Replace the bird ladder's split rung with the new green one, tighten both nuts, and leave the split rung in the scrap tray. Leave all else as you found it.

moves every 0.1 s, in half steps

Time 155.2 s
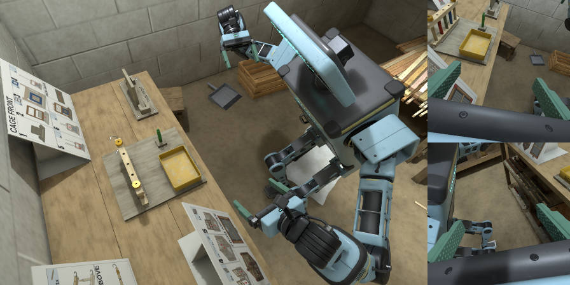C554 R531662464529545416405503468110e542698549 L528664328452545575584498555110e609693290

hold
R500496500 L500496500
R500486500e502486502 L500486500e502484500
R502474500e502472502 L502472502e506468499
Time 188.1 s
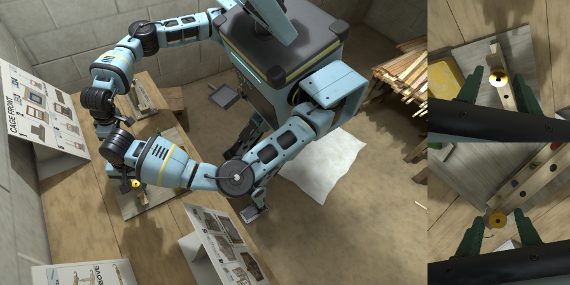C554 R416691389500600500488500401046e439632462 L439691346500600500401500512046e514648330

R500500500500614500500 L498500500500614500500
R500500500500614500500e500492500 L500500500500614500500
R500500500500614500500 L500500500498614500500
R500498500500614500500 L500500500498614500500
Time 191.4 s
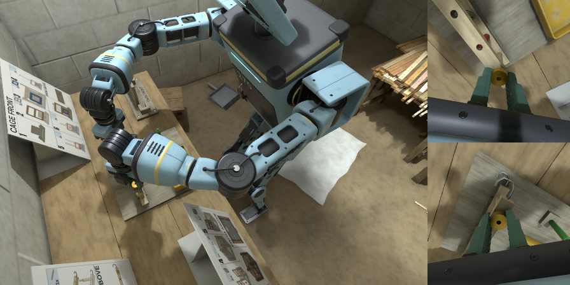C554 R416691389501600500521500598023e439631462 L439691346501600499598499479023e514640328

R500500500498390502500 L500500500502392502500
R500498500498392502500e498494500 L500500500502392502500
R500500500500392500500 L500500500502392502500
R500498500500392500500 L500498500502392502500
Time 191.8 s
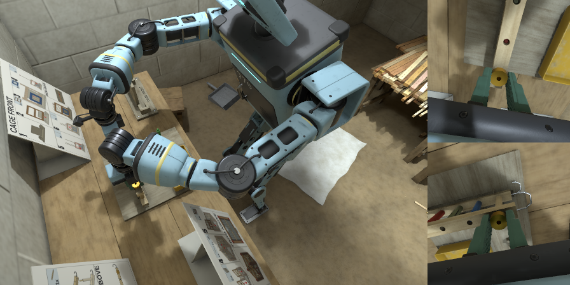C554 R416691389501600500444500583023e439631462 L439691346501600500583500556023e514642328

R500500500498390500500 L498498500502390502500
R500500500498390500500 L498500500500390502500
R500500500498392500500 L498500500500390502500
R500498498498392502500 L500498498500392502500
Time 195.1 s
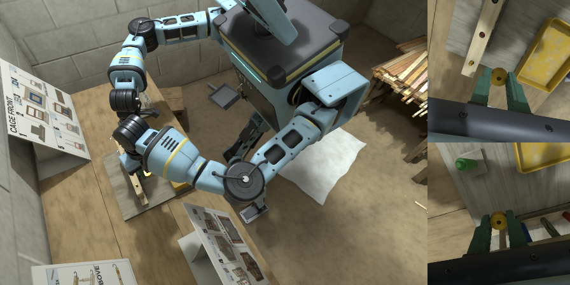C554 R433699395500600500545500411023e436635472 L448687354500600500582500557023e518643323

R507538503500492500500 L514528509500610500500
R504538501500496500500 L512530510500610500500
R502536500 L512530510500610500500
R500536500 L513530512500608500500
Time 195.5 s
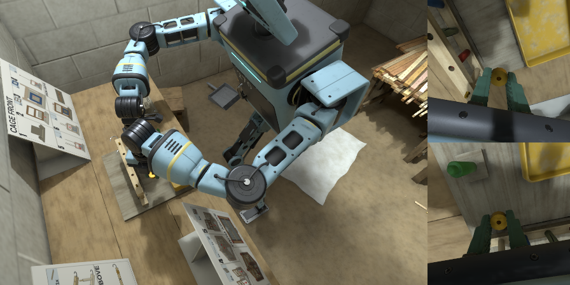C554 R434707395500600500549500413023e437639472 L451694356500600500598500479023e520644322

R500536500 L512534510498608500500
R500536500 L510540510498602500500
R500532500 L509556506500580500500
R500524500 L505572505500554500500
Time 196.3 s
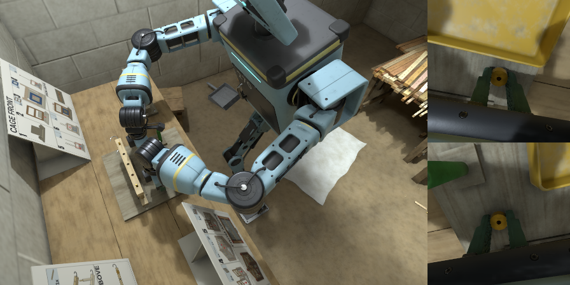C554 R434718395500600500549500413023e438645471 L454717358500600500550500413023e522654323

R500506500
L500504500
hold
hold
hold
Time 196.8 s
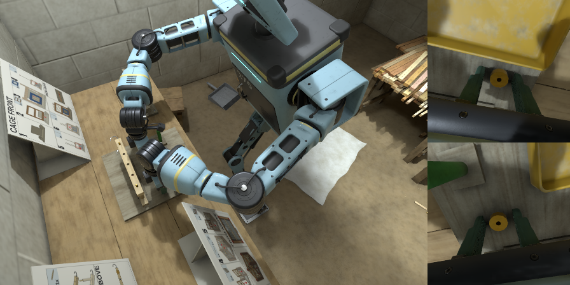C554 R435718395500600500549500413042e438645470 L454718359500600500549500413042e522655323

R498470500 L500472498
R498436500 L502440498
R498404500 L500410500
R500396500498508502503 L502400502500494500500
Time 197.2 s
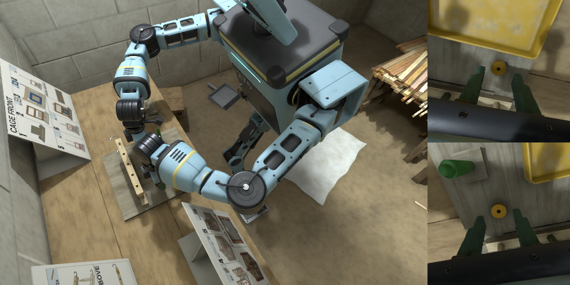C554 R434706395500600500549500413042e437639472 L454707358499600500550500413042e522649321

R486398493491534508500e493442516 L504406507497466507500
R471416488482562510500 L507424513495434515490
R462442483470582504500 L511450514496414521500
R461464481462588494500 L509468514499408525500
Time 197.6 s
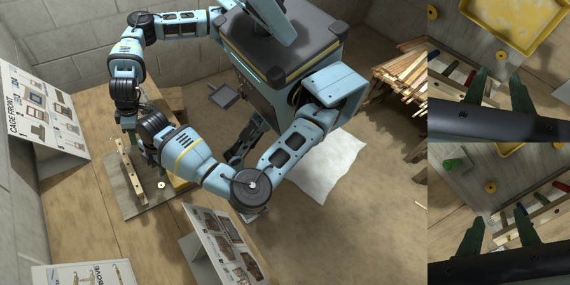C554 R429688393492599488511489401045e435630477 L455690361490599495581505441032e523643318

R463480481461588478500 L510486516504408528500
R465480481460584463500 L510488516508406531500
R469480480467578448500 L510492516513408532500
R475482479474574436500 L510490516517408533500
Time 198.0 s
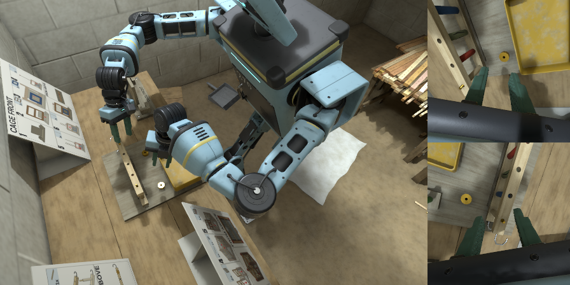C554 R422683388502593464446471421045e434636484 L457687364474596487596527506032e525646317

R487486468483564430500 L510490516522410536500e509538504
R501494455490550431500 L510490516524412538500
R519504443490528451500 L512492516529416539500
R530514439489510476500 L512490516533416540500
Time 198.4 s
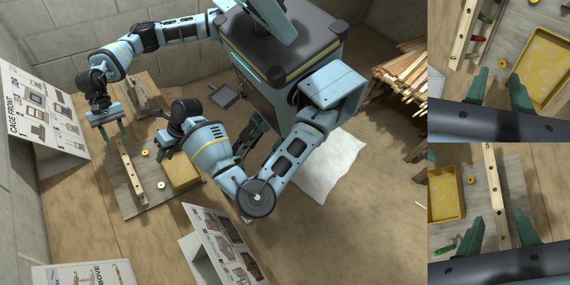C554 R421682379528582450413499450045e436642478 L460685368458589480561543566032e527654318

R531514444488502492500 L510490516535418542500
R526512456489500496500 L510488518540420543500
R513506475493500497500 L510490518544424544500
L510490516544428544500
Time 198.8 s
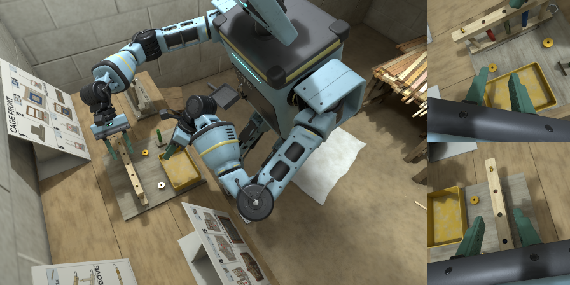C554 R427684370532577444413500451045e437646473 L462683371444579475498528596032e529665322

L509490514541438540500e505528513
L507492513533454532500e499494496
L504496507520474518500e498486492
R500502500 L502500502
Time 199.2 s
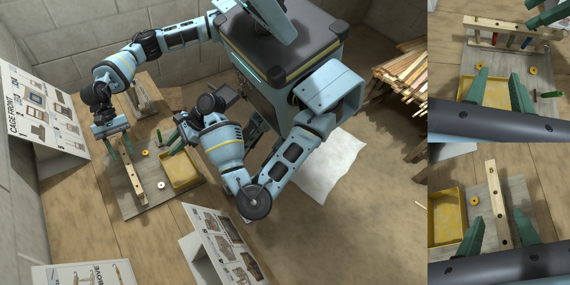C554 R427684370532576444413500451045e437646473 L463681374435571472461500592032e529668323

hold
hold
R505518493500500500495 L500500500500500500500
R511538485
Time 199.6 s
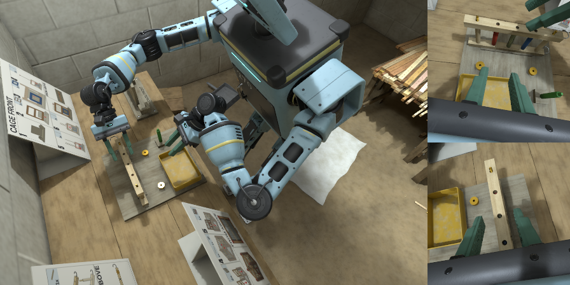C554 R427686369531576444413500451040e438647472 L463681374435571472460500592032e529668323

R512552481
R508550482
R508542488
R505528495500500500460
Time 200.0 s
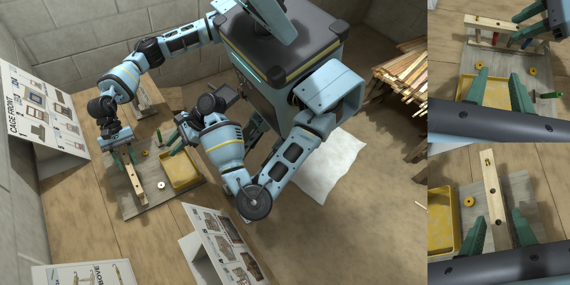C554 R429696366532576444413500451040e440652469 L463681374435571472460500592032e529668323

R502514500
R500504500
hold
R500500500
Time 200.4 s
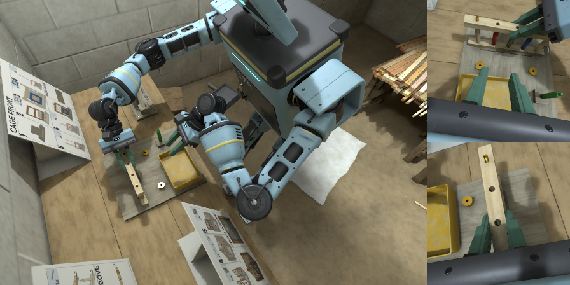C554 R430698366532576444413500451021e440653469 L463681374435571472460500592032e529668323

R500490500
R500476500
R500458500
R498446502 L496500499
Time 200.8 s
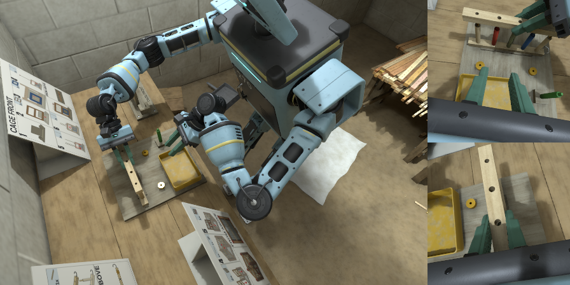C554 R430691366532576444413500451021e439650469 L463681374435571472460500592032e529668323

R492436518 L481506496e493486495
R483432538e483462536 L462512496502500498500e486470493
R470448570 L443518493501500496500e480456492
R460468592 L433520492501500496500e477448497
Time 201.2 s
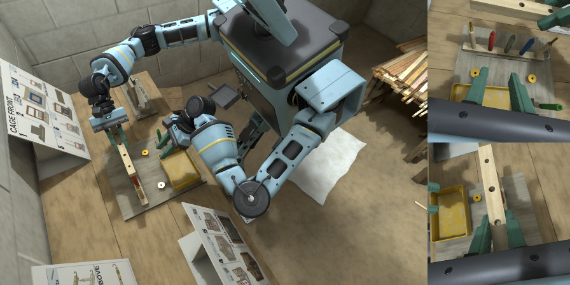C554 R425679377531577444413500451021e436643477 L454684372437572472460500592032e526662322

R454482604 L430522490503500495500e476458503
R455482605 L430520490503502495500e478478511
R457482605 L430522490503502495500e477494519
R456478603 L430520490503500495500e476498523
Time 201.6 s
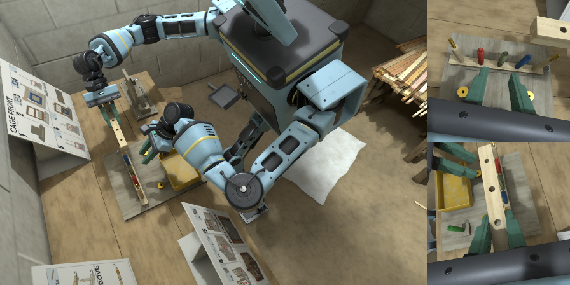C554 R415675399532576444413500451021e435642495 L439689370439575474460500592032e521656324

R461482590 L439518492503500495500
R470486570 L454514493
R483494538 L474508495
L492504500
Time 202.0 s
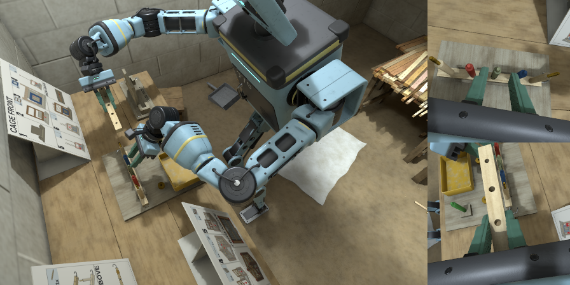C554 R409673412532576444413500451021e436641505 L430692368441576474460500592032e517656328

R500500500
hold
L500502500
L495512497
L491524494
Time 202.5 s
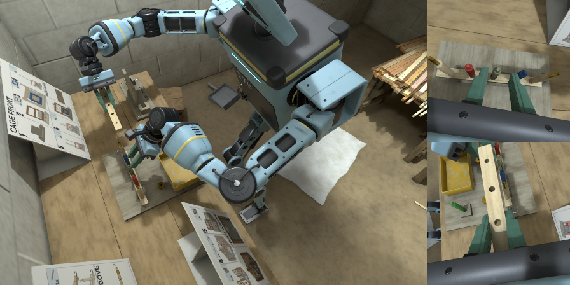C554 R409673412532577444413500451021e436641505 L430693368441576474460500592032e518657329

L486536493
L484540493
L484536493
L489530496
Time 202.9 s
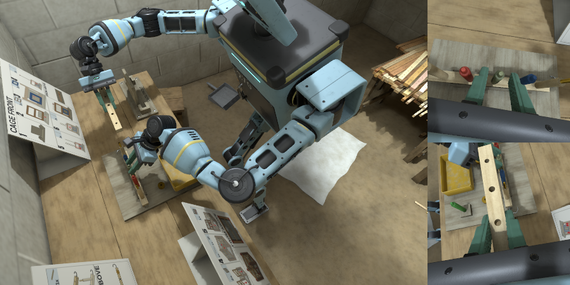C554 R409673412532577444413500451021e436641505 L427701367441576474460500592032e518660330

L493518497
hold
hold
L500498500500500500480
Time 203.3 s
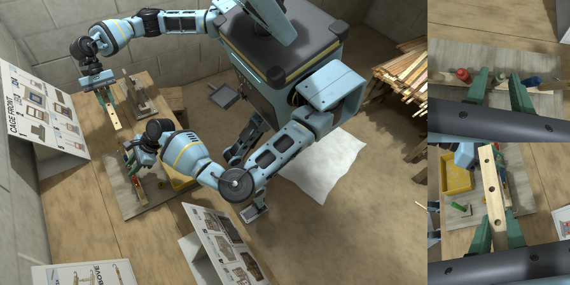C554 R409673412532577444413500451021e436641505 L426703366441576474460500592032e518661331

hold
L500500500
hold
L500498500
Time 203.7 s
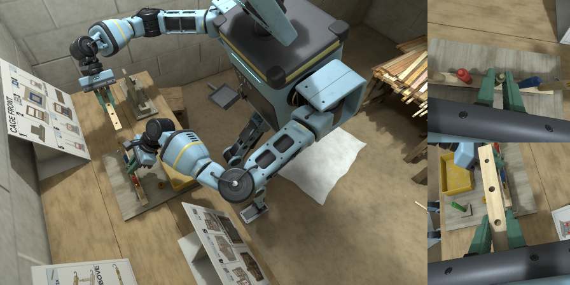C554 R409673412532577444413500451021e436641505 L426703366441576474460500592013e518661331

L500490500
L502474500
L511450502500502500500
L523436503500508500500
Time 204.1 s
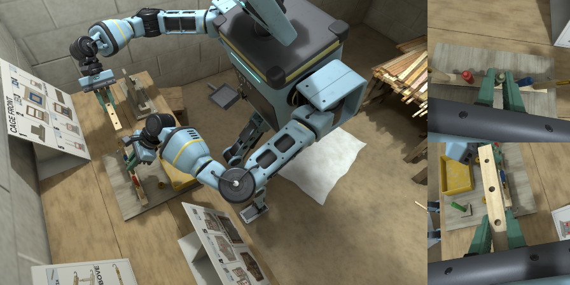C554 R409673412532577444413500451021e436641505 L428695367440576475461500592013e518659330

L555456509500518498500
L588486512500526498500e552494444
L603504515500528500500e567502439
L607506514500530500500e570504443
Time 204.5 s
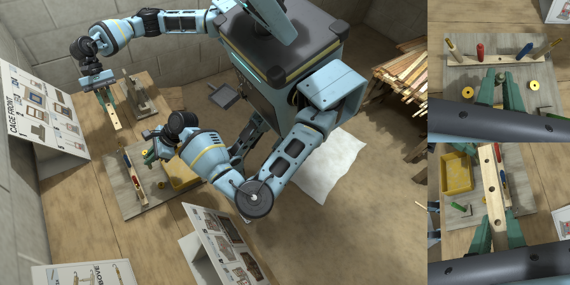C554 R409673412532577444413500451021e436641505 L446691369436576486479500598013e527656319

L606508517500530498500e571504448
L606508517500532498500e574502452
L604506517500532500500e577498455
L606508517502530498500e578498461
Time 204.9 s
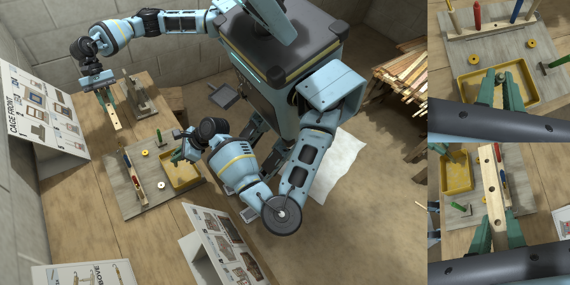C554 R409673412532577444413500451021e436641505 L468692373435576501502500600013e543657309

L593504513502526498500e569496469
L572506512500520500500e556494476
L540506508500512500500e532496487
L513500503e511498496
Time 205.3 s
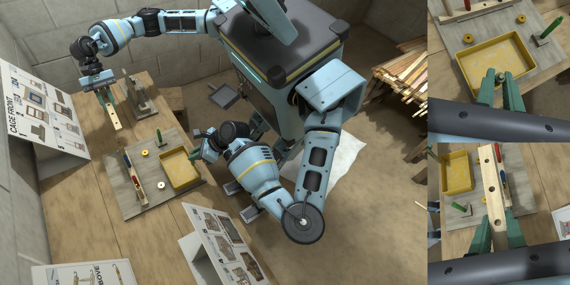C554 R409673412532577444413500451021e436641505 L481693375436576509515500599013e555656304

hold
hold
L496518499
L494536499
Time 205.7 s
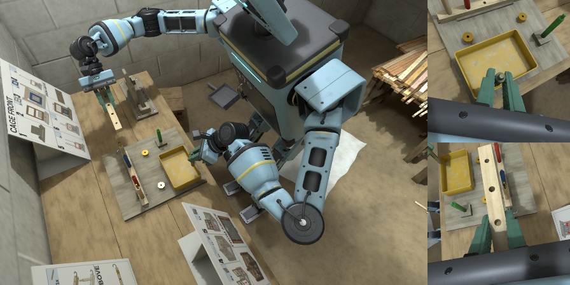C554 R409673412532577444413500451021e436641505 L481695375436576509514500599013e555657304

L494544499
L494540499
L492532500
L490522502
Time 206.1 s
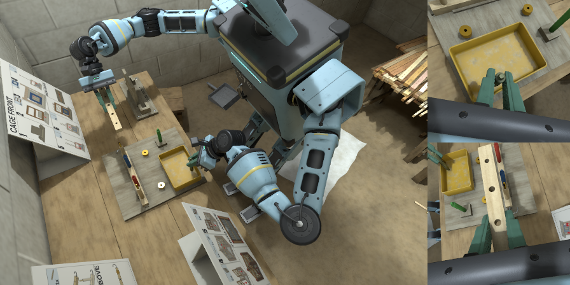C554 R409673412532577444413500451021e436641505 L479703375436576509515500599013e556662305

L480514504
L466510505
L458516505e468502513
L455524507
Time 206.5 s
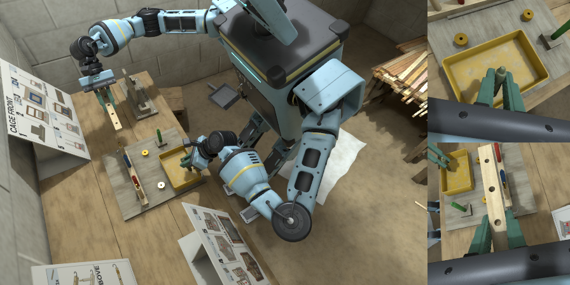C554 R409673412532577444413500451021e436641505 L472706376436576509515500599014e552663307

L458532507
L464540505
L472542504
L482538502500500500515
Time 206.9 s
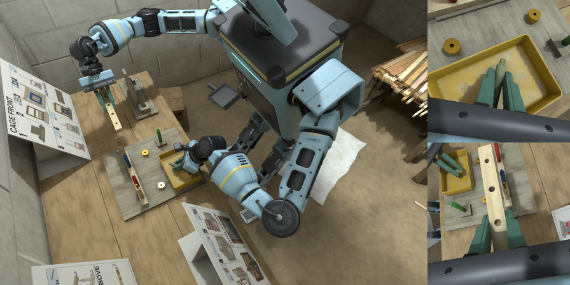C554 R409673412532577444413500451021e436641505 L465714377437577509515500599014e547667311

L492522502
hold
hold
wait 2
L504474499
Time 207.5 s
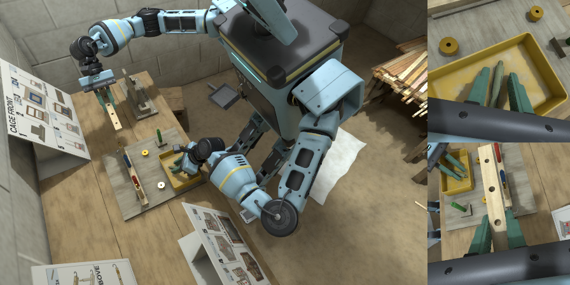C554 R409673412532577444413500451021e436641505 L464716377436577509515500599029e547668312

L508444498e493468485
L508418500e488454484
L508410509500498500503e480456490
L495418536500492500500e446472515
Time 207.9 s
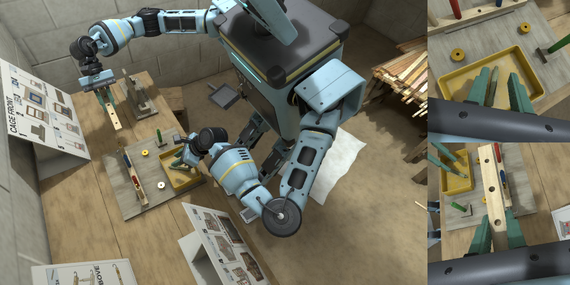C554 R409673412532577444413500451021e436641505 L466700378436576509514500599032e544660309

L479440566500486500500e414490547
L465458587500482500500e395502575
L460476594500480500500e394506591
L461486596500478498500
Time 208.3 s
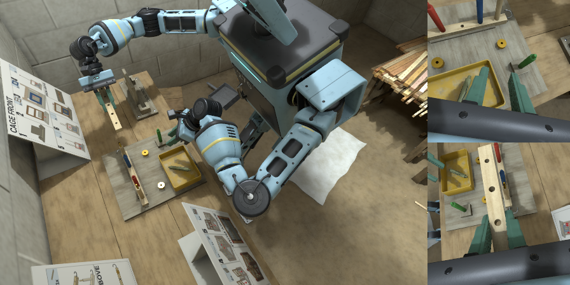C554 R409673412532577444413501451021e436641505 L459691395436577501501500600032e524660323

L460486590500480500500
L464502563500486500500
L471522528
L483522508500498502500
